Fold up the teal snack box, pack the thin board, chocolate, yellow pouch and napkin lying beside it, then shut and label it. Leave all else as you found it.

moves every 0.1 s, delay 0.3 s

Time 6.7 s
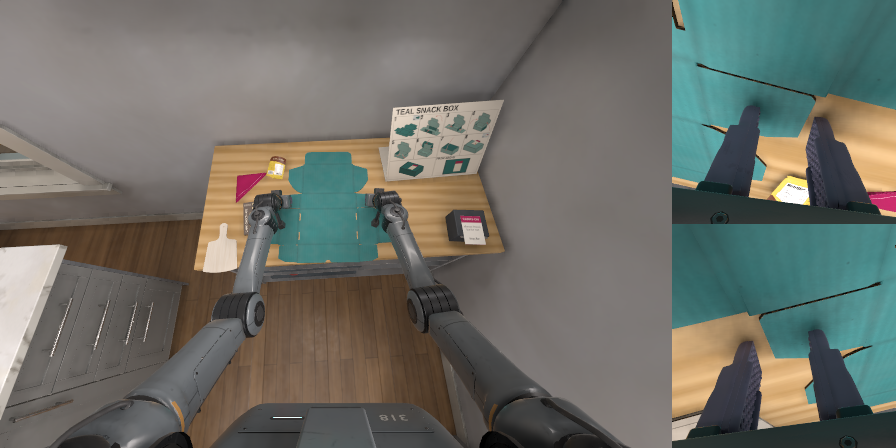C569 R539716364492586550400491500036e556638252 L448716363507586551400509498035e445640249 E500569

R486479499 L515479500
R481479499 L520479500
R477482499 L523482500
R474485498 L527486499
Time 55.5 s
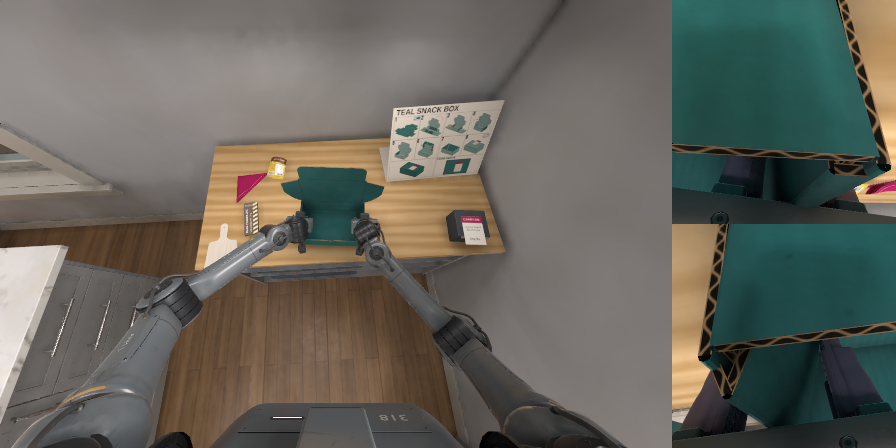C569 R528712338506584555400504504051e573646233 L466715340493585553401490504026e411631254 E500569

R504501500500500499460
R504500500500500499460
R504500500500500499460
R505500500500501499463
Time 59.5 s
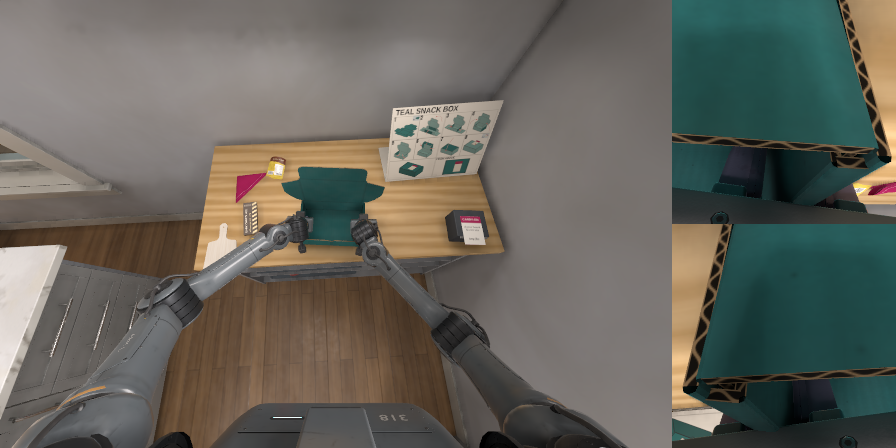C569 R529714338510584553401509504017e572646236 L467714340494585552401490504026e411631254 E500569

hold
hold
hold
hold
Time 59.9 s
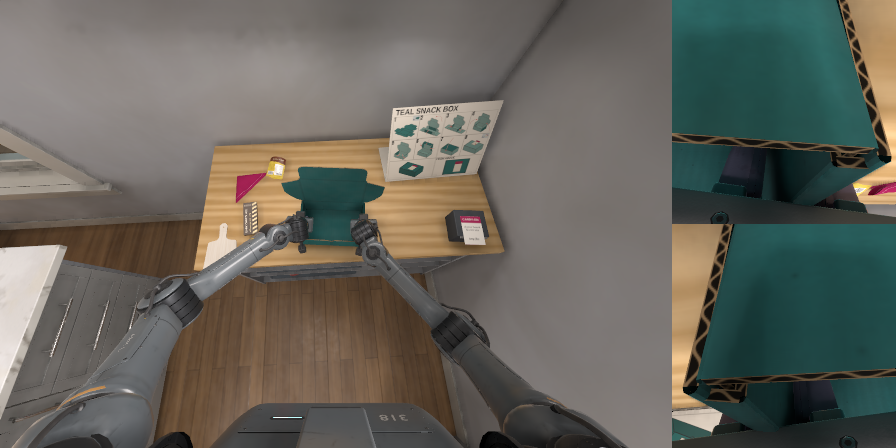C569 R529714338510584553401510504017e572645236 L467714340494585552401490504026e411631254 E500569

R501514499
hold
hold
R500508499503501501500 L499492500502500498500
R499497499503501504500 L501476500503501494500
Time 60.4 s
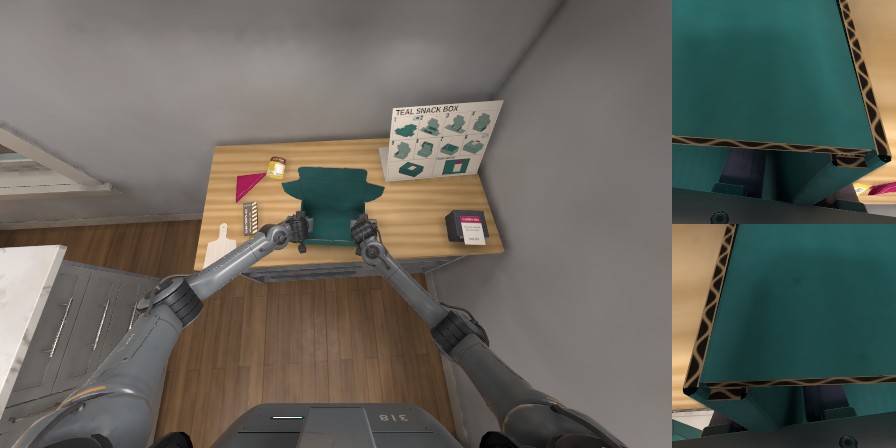C569 R529715337511585552401511504026e571645236 L467714340494585552401490504026e410631254 E500569

R498483500504501505500 L502464500503501493500
R498467501504500505500 L501458499502500495500
R500459502 L500455498e488496495
R500458500501500502500 L498454494499500500500e493498496
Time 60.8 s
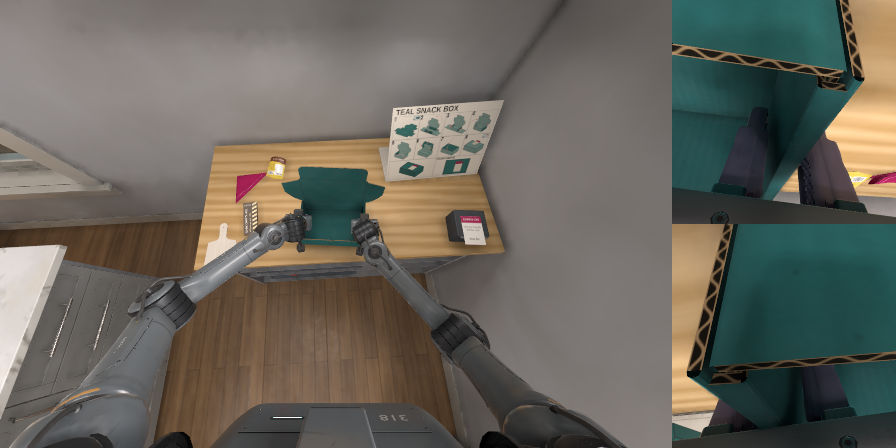C569 R529714337509585551400508504026e572646235 L467709340498584554400494505026e407631253 E500569

R501457496 L494455488498500503500
R503458491500500498500 L493455485498500504500
R505462488500500496500 L494459485498499504500
R505468490500500497500 L494466488499499504500
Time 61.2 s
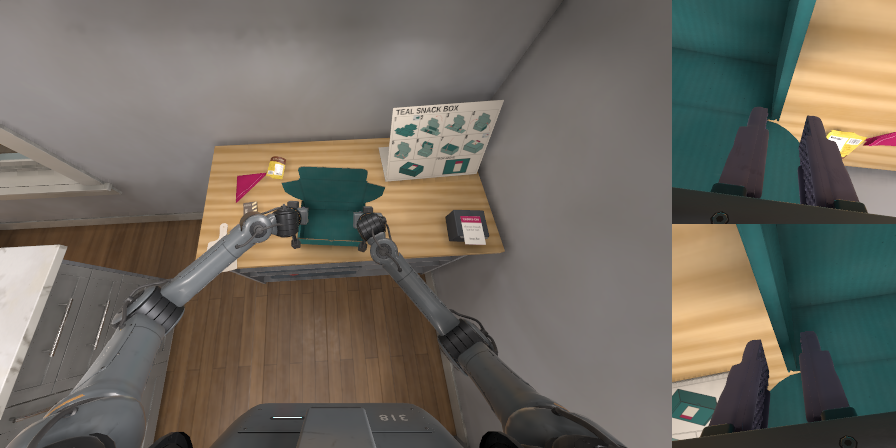C569 R529697337505584554400503504026e575646232 L467689339501583555400499505026e401629250 E500569

R504473490500500497500 L496470490499500504500
R504472489500500496500 L495477492499499504500
R506465487499500496500 L497491495
R505467488499500497500
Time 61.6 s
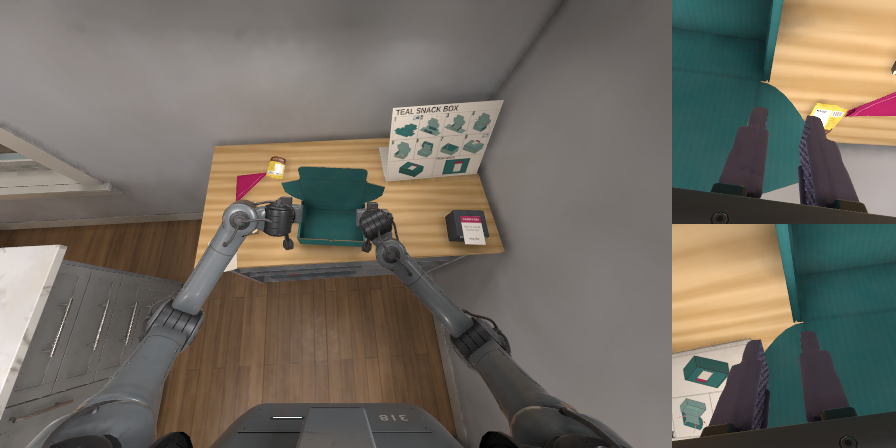C569 R530679332508584554400506504026e582645233 L464669332496584554400492505026e410637244 E500569

R501482494
R501496499500501499500 L500501500499500500500
R500500500
hold
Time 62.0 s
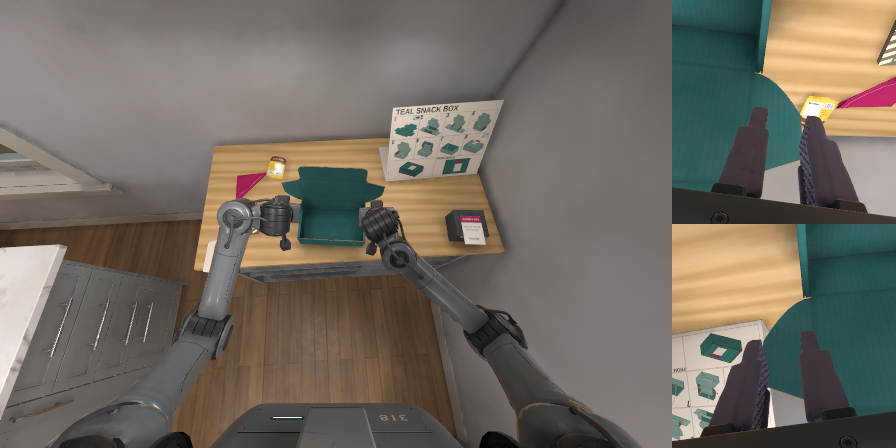C569 R532665327511583554401511504026e589641237 L462665330494584553401490504026e426644240 E500569

B500501498
B499504490
B497508478
B495513465
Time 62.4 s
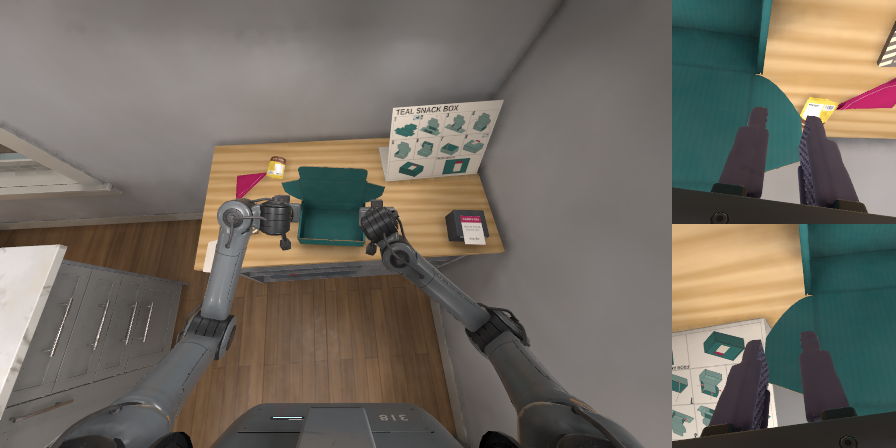C569 R532665326512583554401512505026e590640238 L463665330494585553401490504026e428644239 E500569

B494517454
B493521444
B492524437
B492526431
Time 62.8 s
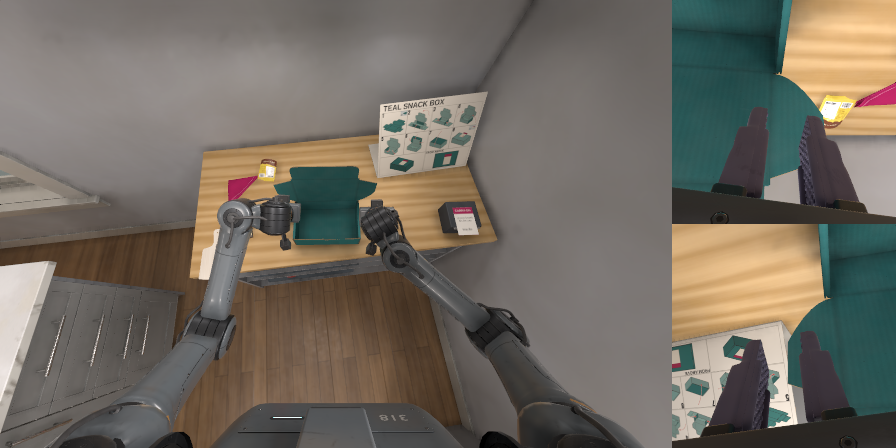C569 R532665327512583554401512505026e590640240 L463665330494585553401490504026e428644238 E500569

B492527428
B492527426
B492527427
B492526431
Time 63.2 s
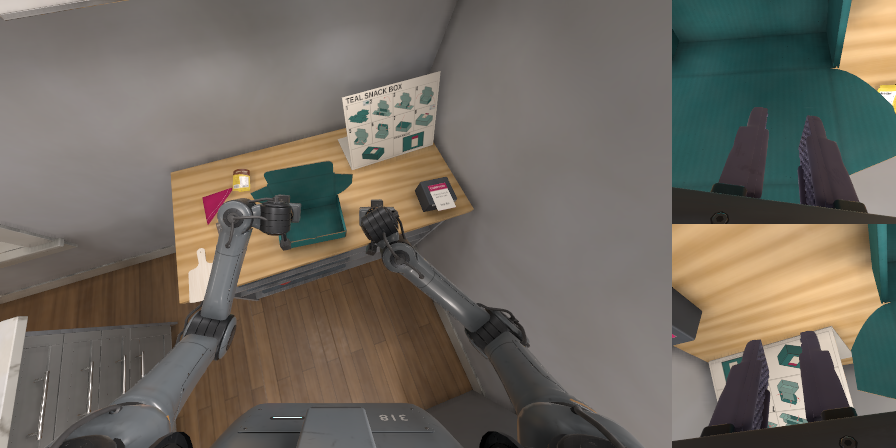C569 R532665326512583554401512505026e590640241 L463665330494585552401490504026e428644238 E500569

B492524438
B493520446
B494516455
B496512466
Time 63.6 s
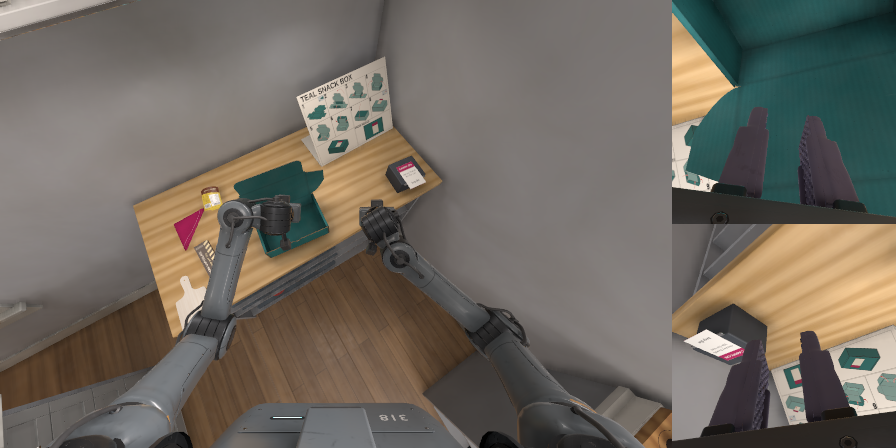C569 R532665326512583554401512504026e590640240 L463665330494585553401490504026e428644238 E500569

B498508478
B499504491
hold
hold
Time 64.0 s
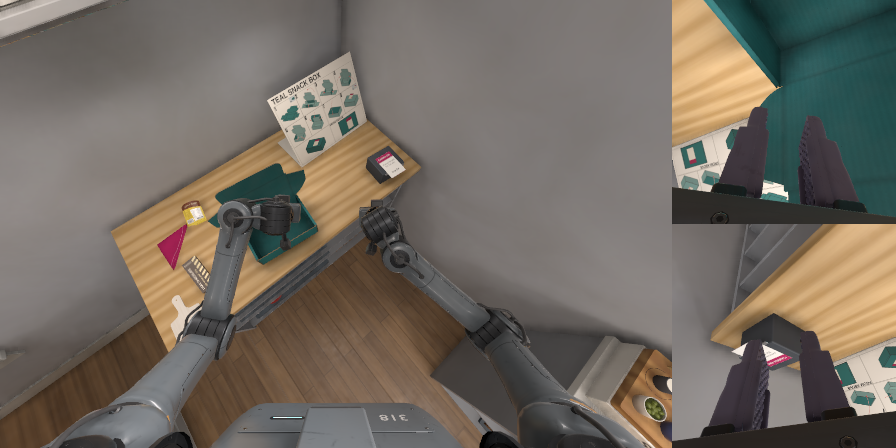C569 R532665326512583554401512505026e590640239 L463665330494585552401490504026e428644239 E500569

hold
hold
hold
R500502500 L500502500e500502500
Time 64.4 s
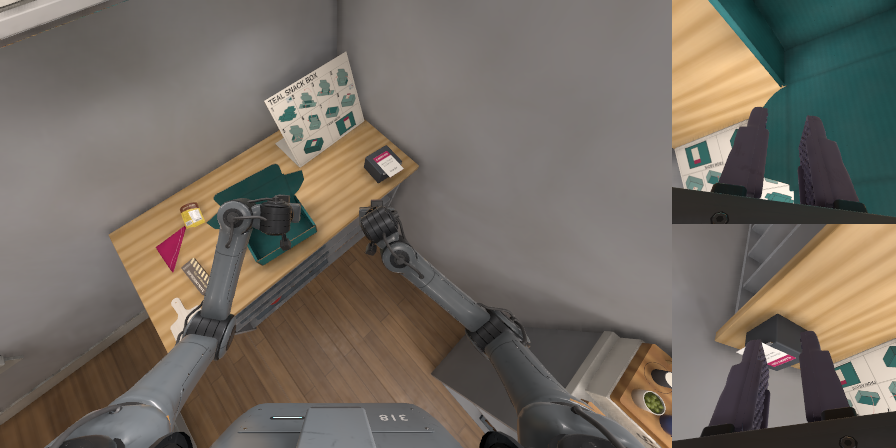C569 R532665326512583554401512505026e590640238 L463665330494585553401490504026e428644239 E500569

R500507500e500507500 L500507500e500507500
R500514500e500514500 L500514500e501514500
R500521500e500519500 L500521500e495518501
R500526500e500521499 L500526500e485516504
R500524500e500521499 L500525500e487516504
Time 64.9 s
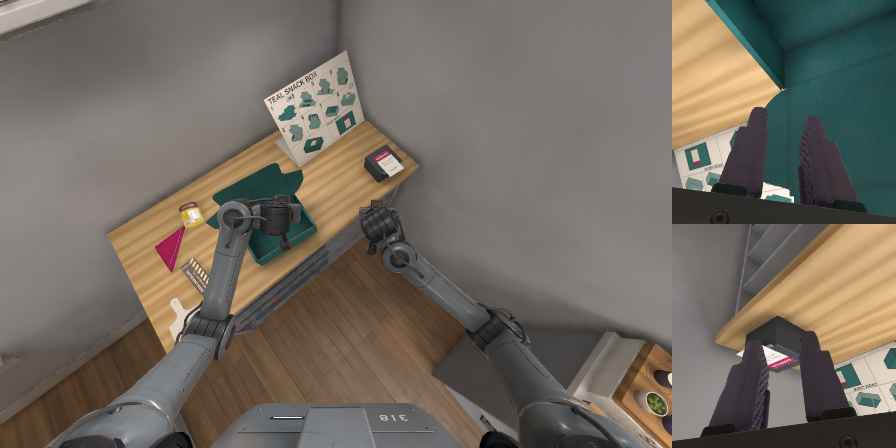C569 R532665327512583554401512505026e590640238 L463665330494585553401490504026e427644239 E500569

R500520500e500520499 L500520500e498520500
R500519500e500520500 L501520500e501521499
R500520500e500520500 L501520500e501521500
R500520500e500520500 L499519500e502521500
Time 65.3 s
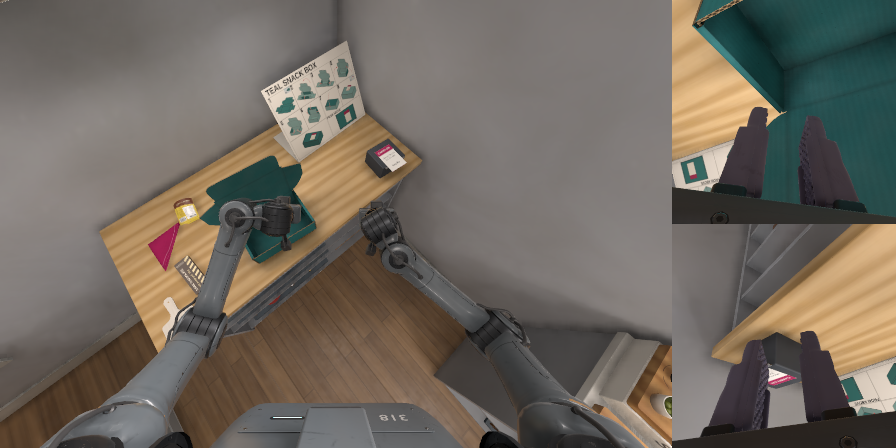C569 R532667327512583554401512505026e590639238 L462667330493585553401490504026e423642241 E500569

R500519500e500520500 L500519500e503521499
R500515500e500520501 L500516500e512524497
R500508500e500514502 L500508500e516519496
hold
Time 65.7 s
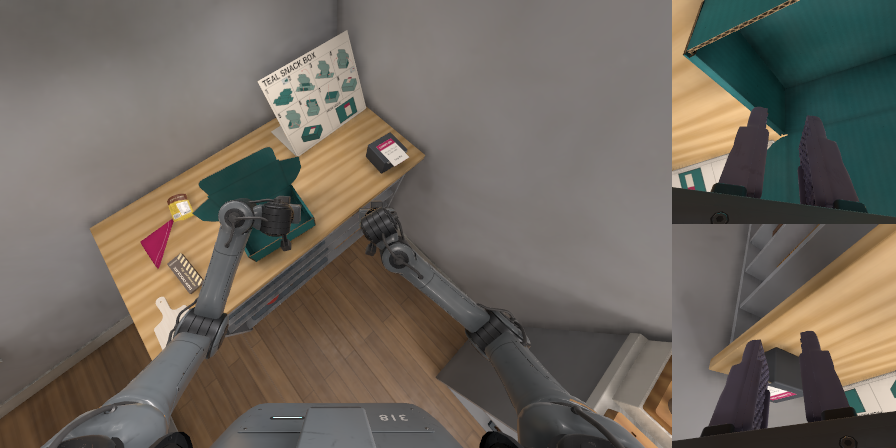C569 R532667327512583554401512505026e590639238 L463667330494585553401490504026e423642240 E500569

hold
hold
hold
hold
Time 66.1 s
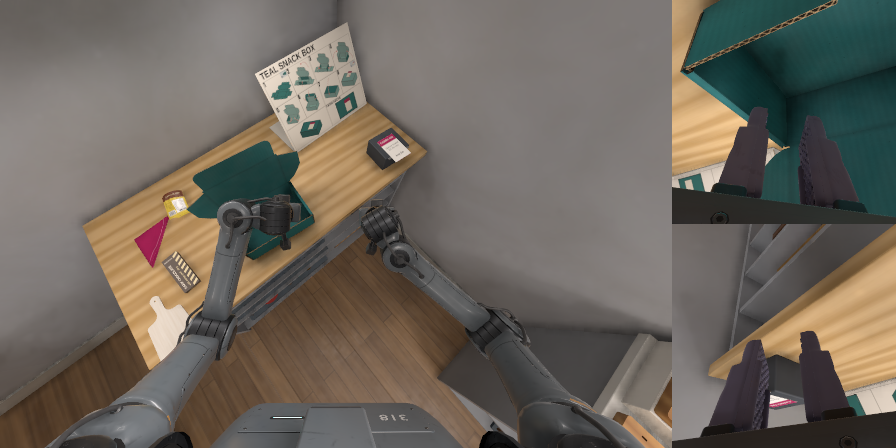C569 R532665327512583554401512505026e590640238 L463665330494585553401490504026e428644239 E500569

hold
L499500501
L497499501501500500500
L496498502
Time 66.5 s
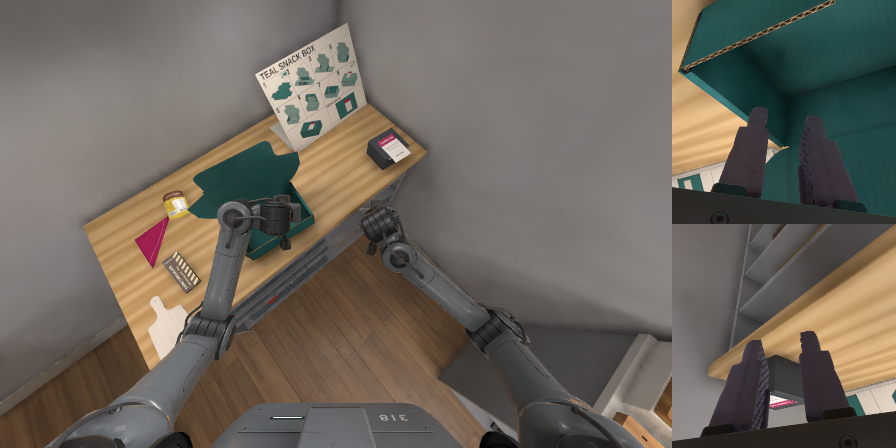C569 R532665327512583554401512505026e590640238 L463665330494585553401490504026e428644239 E500569

L494497503502500499500
L493497503502501499500
L490497503502501500500e476492505
L490497502503500499500e470489507
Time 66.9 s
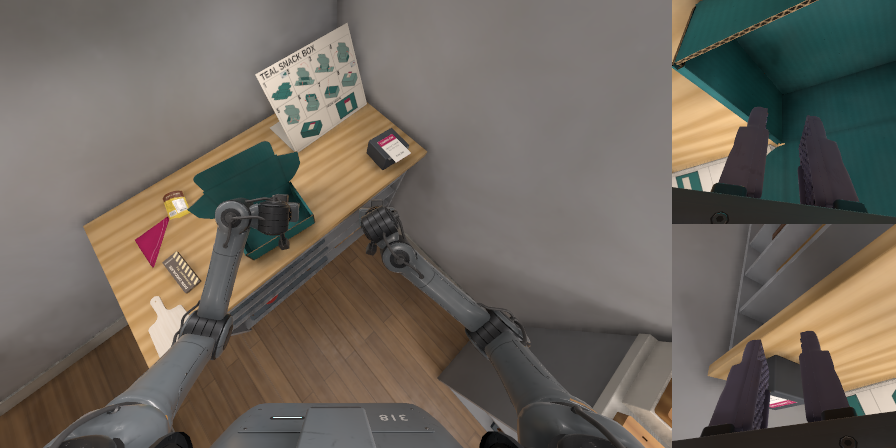C569 R532665327512583554401512505026e590640238 L461665331494584553401490504026e426644240 E500569

L487497502502500499500e468489506
L485498501501501499500e469486504
L484498499501501498500e465483502
L481499497e463480502
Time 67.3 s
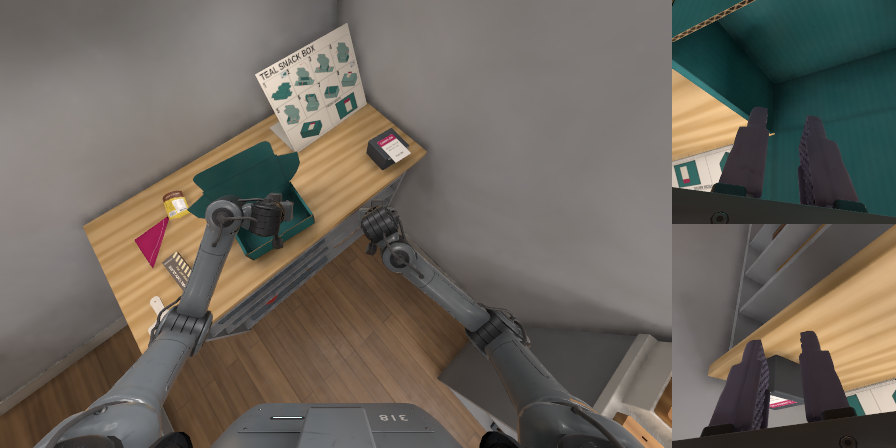C569 R532665327512583554401512505026e590640238 L458663332495582557400491504026e415640242 E500569

L478500495500500499500e462477501
L476501492498500498500e461473499
L473503489497500498500e461470497
L470504487496499498500e461467495
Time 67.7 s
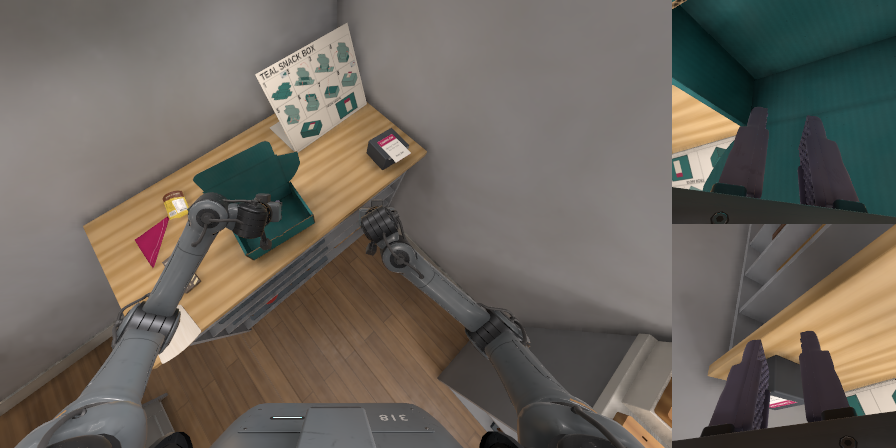C569 R532665327512583554401512505026e590640238 L450663332497581558400493505026e400633243 E500569

L467504483495497498500e463465493
L464504480494496498500e465462490
L461505475492495498500e467460487
L459503472491494498500e469458484
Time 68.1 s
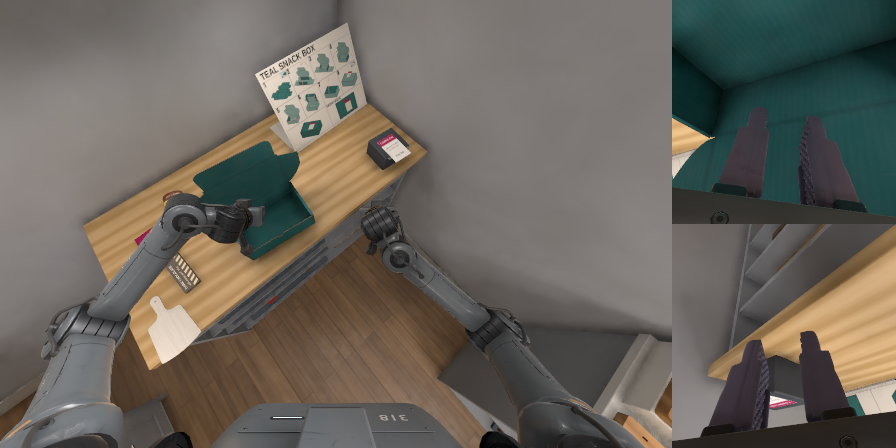C569 R532665327512583554401512505026e590640238 L436664326498584554400496503026e382619242 E500569

L457503469491492498500e472457481
L457502466491490498500e475458479
L458500463490489497500e479459477
L459498461490489497500e483459475
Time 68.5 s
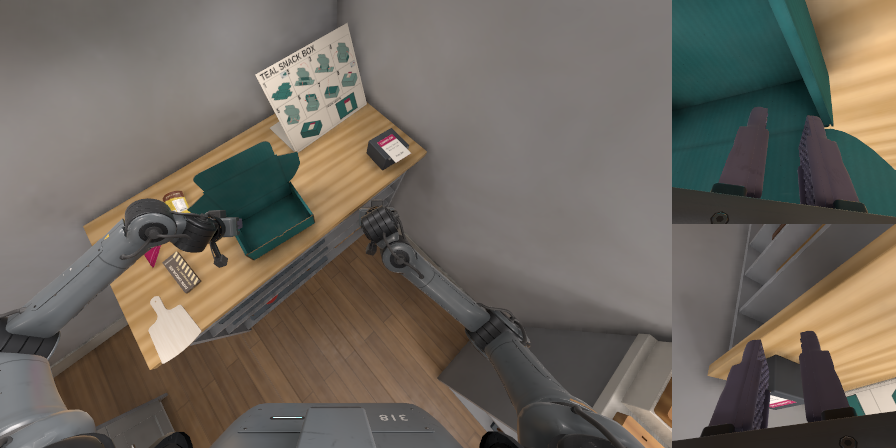C569 R532665327512583554401512505026e590640238 L421665316497589545400498496026e367602236 E500569

L461496460490488497500e486460474
L464495458490486497500e489462474
L467494458491486497500
L471493459492486496500
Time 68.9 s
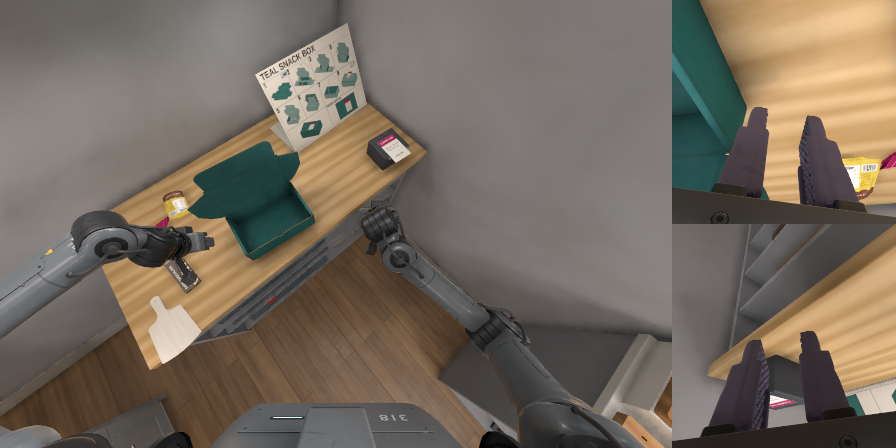C569 R532665327512583554401512505026e590640238 L400665298494595529403500478026e357583226 E500569

L474493460492486496500
L478492463493486497500e500475475
L483492466494487497500e502479477
L487492469494488497500e502481478
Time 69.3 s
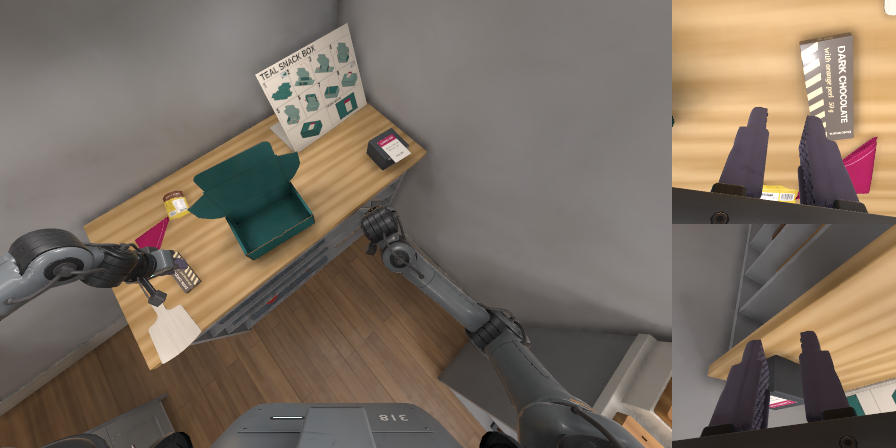C569 R532665327512583554401512505026e590640238 L385662279494599515410501457026e354566213 E500569

L489493472495490497500
L491494477496491497500
L493495481497492498500
L496496486498494498500
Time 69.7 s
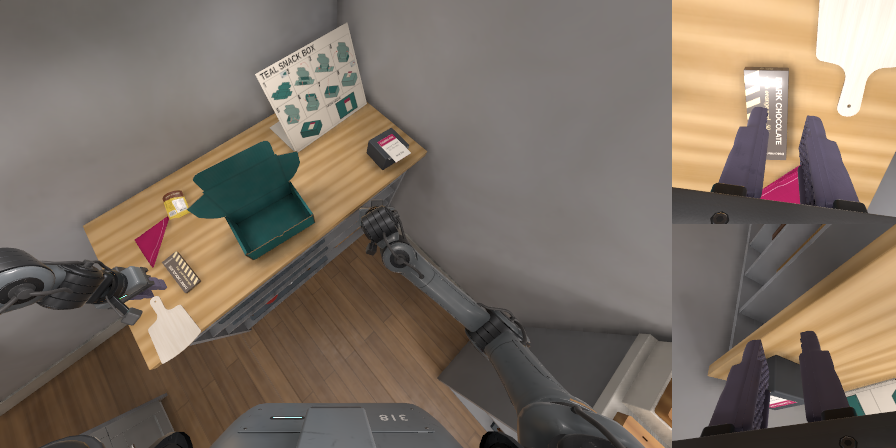C569 R532665327512583554401512505026e590640238 L378658264497600505420500440026e355556203 E500569

L498497490498496499500
L499498495
hold
L500500500500500499500
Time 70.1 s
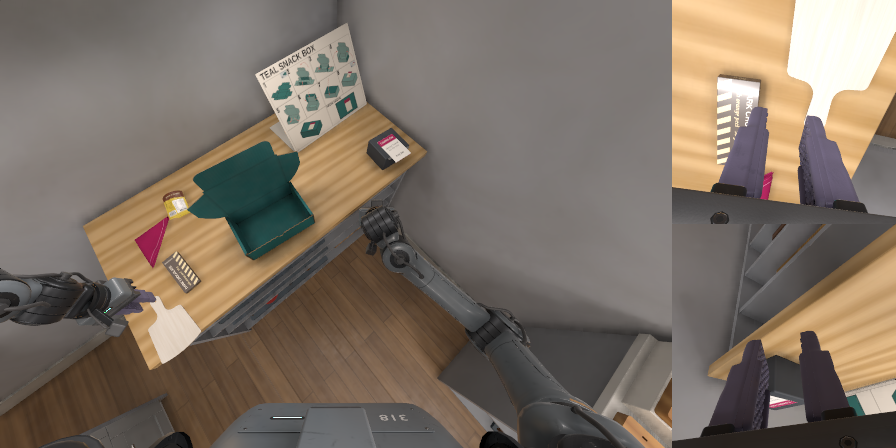C569 R532665326512583554401512505026e590640238 L375656257500600501427500431026e356549197 E500569

hold
hold
L488515501500500501539
L476530502
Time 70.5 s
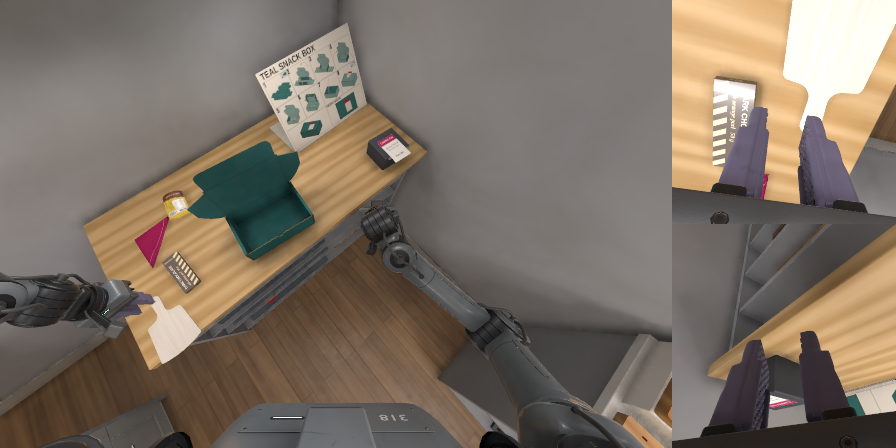C569 R532665327512583554401512505026e590640238 L375656256500600500428500431026e356549196 E500569

L472535501500501500500
L472535502
L474536501
L478536501
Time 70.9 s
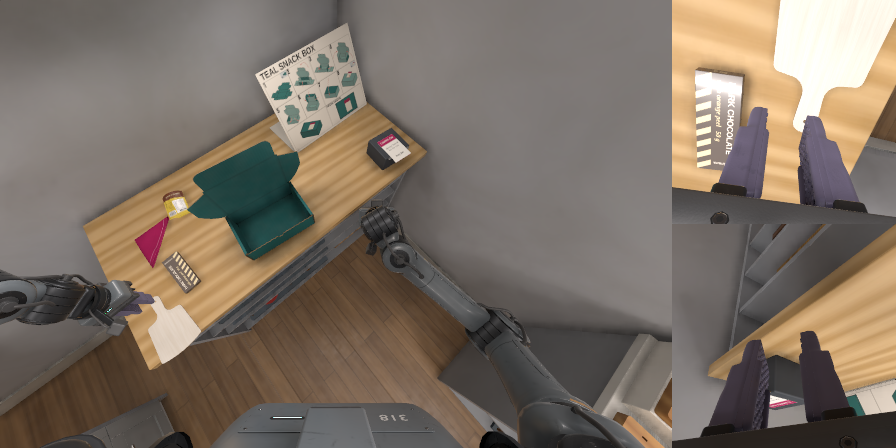C569 R532665327512583554401512505026e590640238 L370663256500600500428500431026e356551198 E500569

L486536501
L494535501
L499531500
L500525500
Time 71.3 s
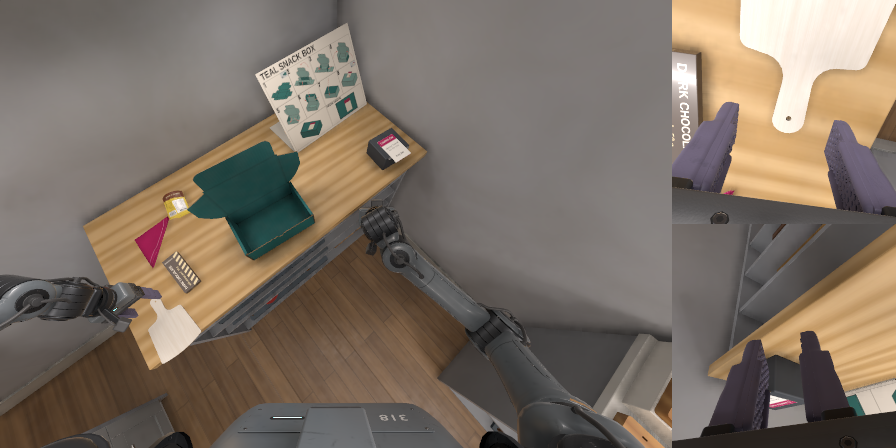C569 R532665327512583554401512505026e590640238 L359679257500600500427500432065e354558204 E500569

L500514500
hold
hold
L500500500500501501460
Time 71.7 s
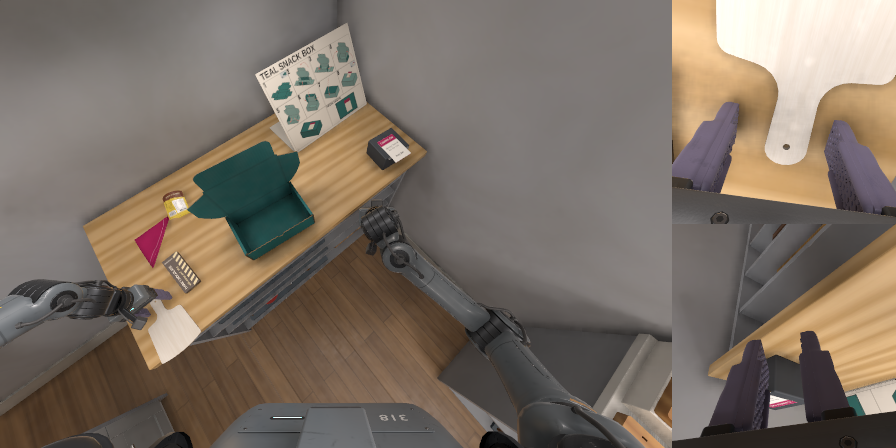C569 R532665327512583554401512505026e590640238 L357693257500600500427500432065e354566209 E500569

L500500500500500501460
L500500500500500500460
L500500499500500500460
L500500499500500500460
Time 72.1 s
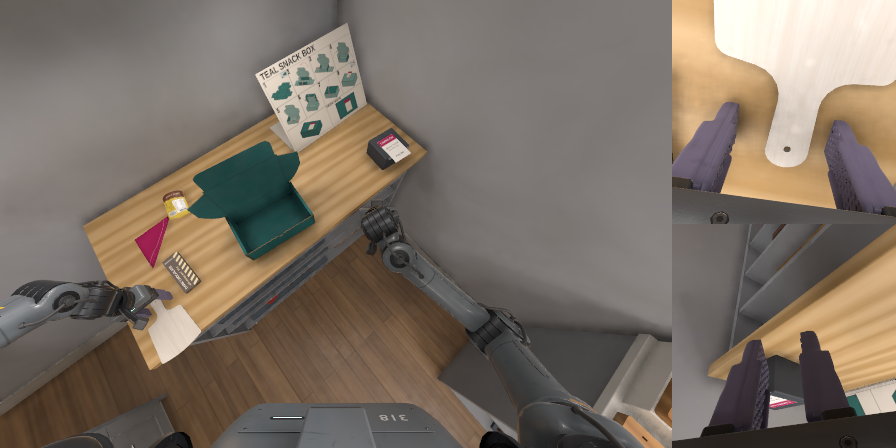C569 R532665327512583554401512505026e590640238 L357694257499600500427500432064e354566210 E500569

L500500500500500500469
hold
hold
L500490500
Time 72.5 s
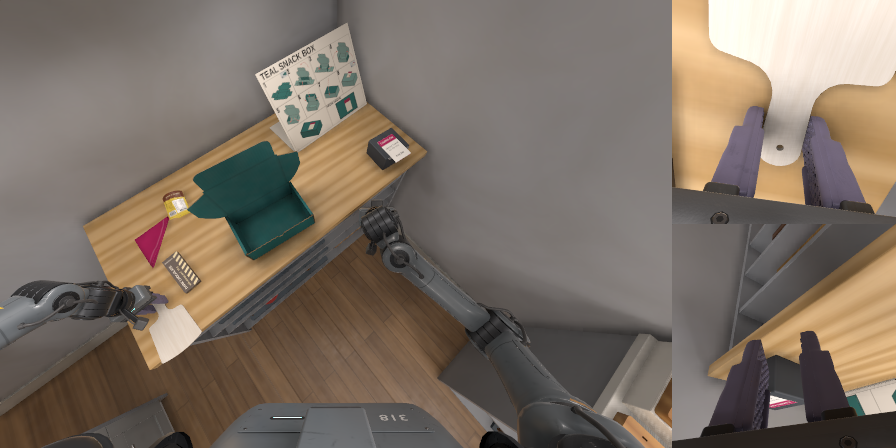C569 R532665327512583554401512505026e590640238 L357694257500600500427500432031e354566210 E500569

L500473500
L499461500
L499458500e502479481
L504459503500502500500
L512460509500505499500
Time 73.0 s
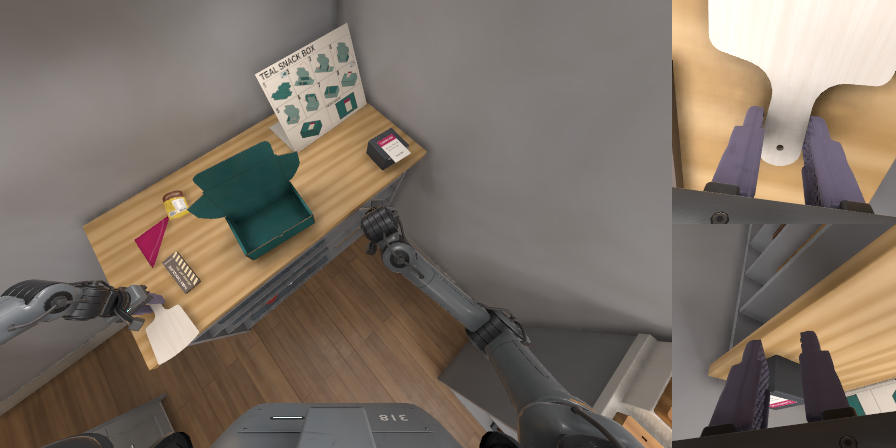C569 R532665327512583554401512505026e590640238 L357690257499600500427500432031e354563207 E500569

L522470517499510499500
L533484527499517500500
L541495533500520500500
L543500535500521500500
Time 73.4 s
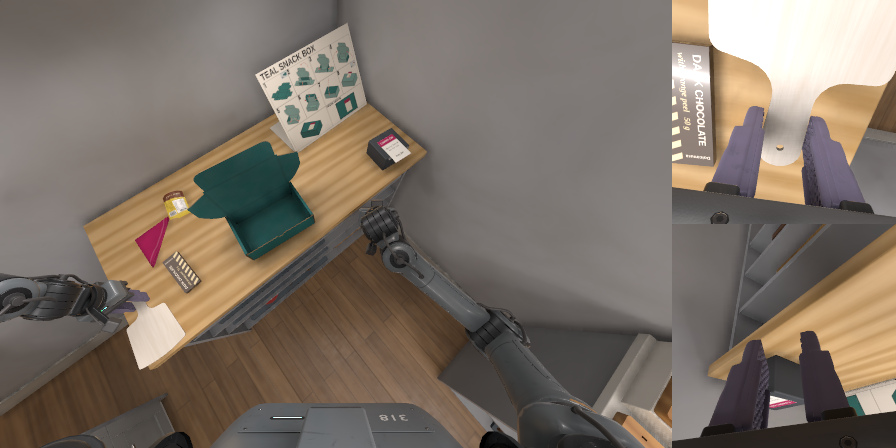C569 R532665326512583554401512505026e590640238 L359670259500600501424500435031e355554200 E500569

L543501535500521500500
L543501535500521500500
L543501534500521500500
L543501534500521500500
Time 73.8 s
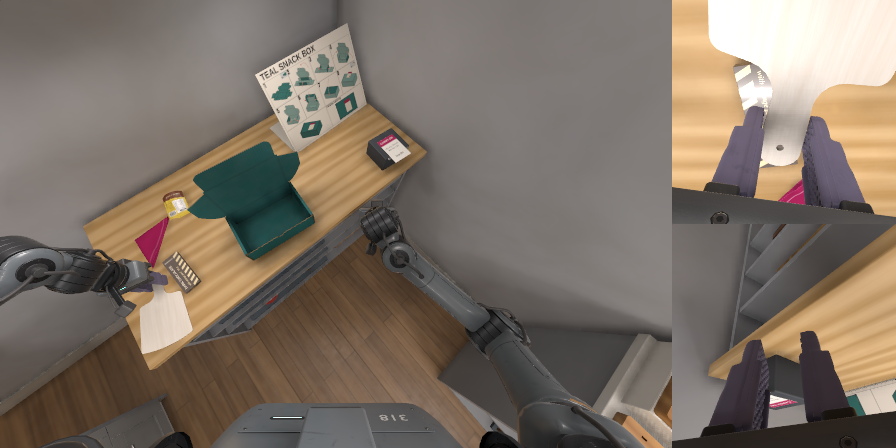C569 R532665327513583554401512505026e590640238 L376665272500600501409500459031e354564210 E500569

L543501535500521500500e516524548
L543500535499521500500e519512551
L543499535500521500500e522504551
L543501534500521500500e525500549
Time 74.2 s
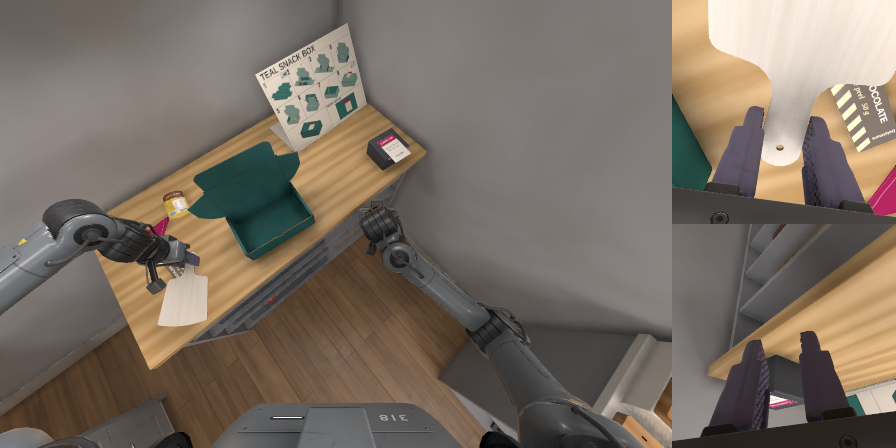C569 R532665327513583554401512505026e590640238 L395666287500600501400500491031e357579228 E500569

L543501533500522500500e528495548
L543500534500521500500e531491546
L543500534500521500500e534486544
L543500534500521500500e538479543
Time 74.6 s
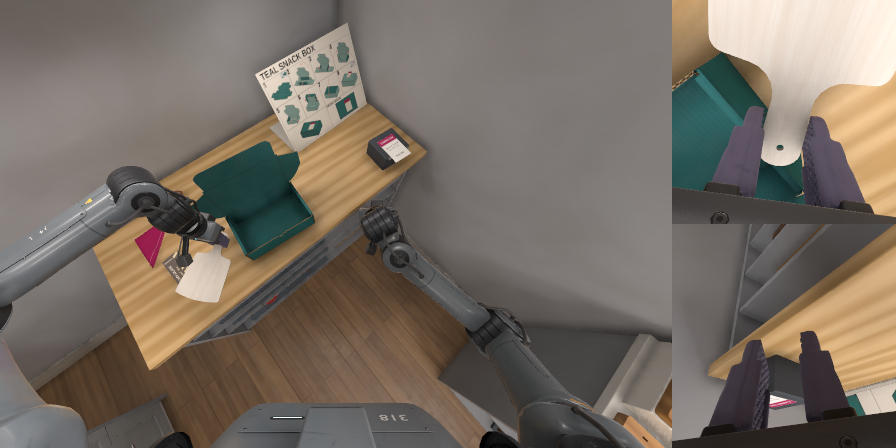C569 R532665327513583554401512505026e590640238 L415666303500600500403500524031e367582251 E500569

L543500534501521500500e542478540
L542500534501521500500e545482536
L543501534500521500500e550485533
L543500534500521500500e552489528
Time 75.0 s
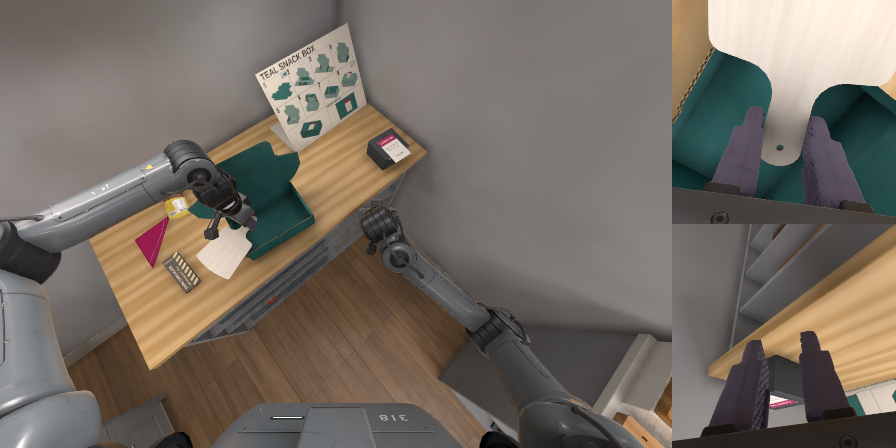C569 R532665327513583554401512505026e590640238 L432666316500600500414500551031e383576271 E500569

L533499527501516500500e541493520
L515500512501507500500
hold
L498500499500500500500
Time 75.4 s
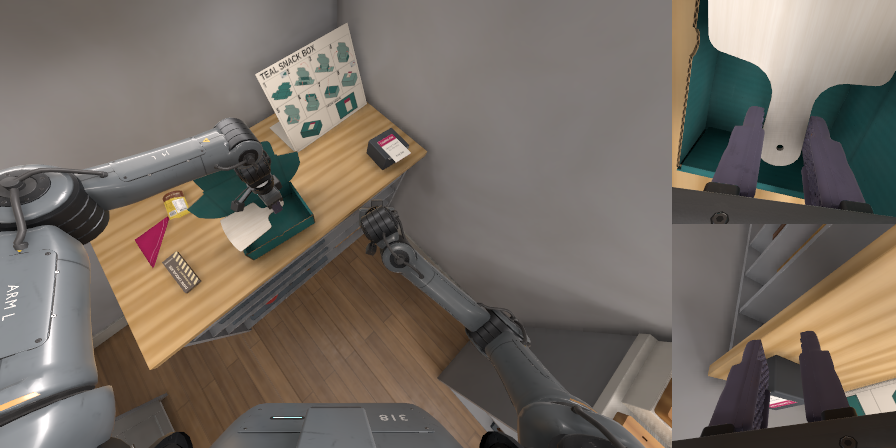C569 R532665327513583554401512505026e590640238 L454666333500600500439500579031e405569286 E500569

hold
hold
L503515502500498500500
L506530504500497500500
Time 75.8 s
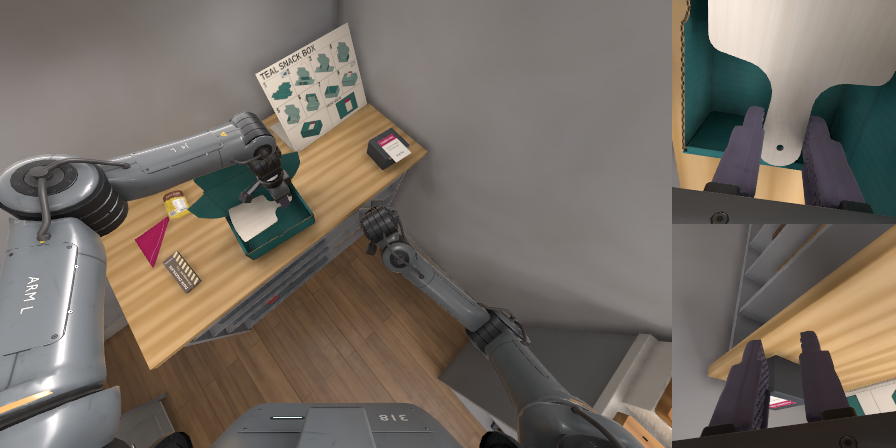C569 R532665326512583554401512505026e590640238 L457666336500600501444499583031e410568287 E500569

L505535502
L502534501
L499533500
L500531500
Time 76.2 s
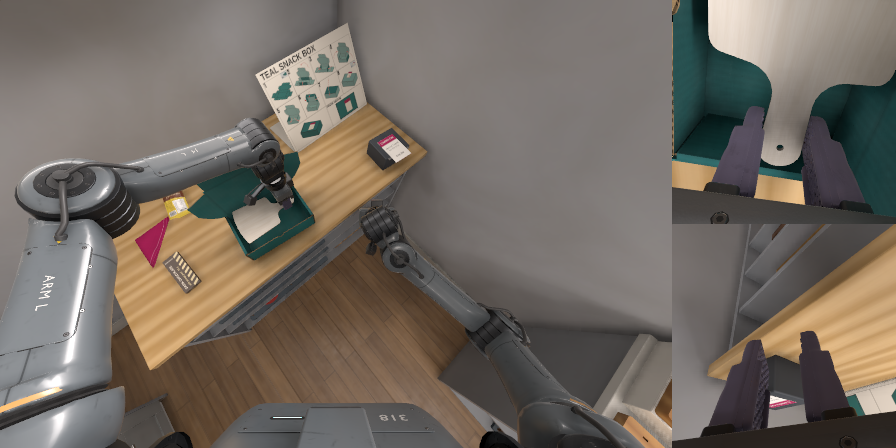C569 R532665327512583554401512505026e590640238 L459673337500600500442500581031e413573288 E500569

L500526500
L500519500
L500509500
L500503500
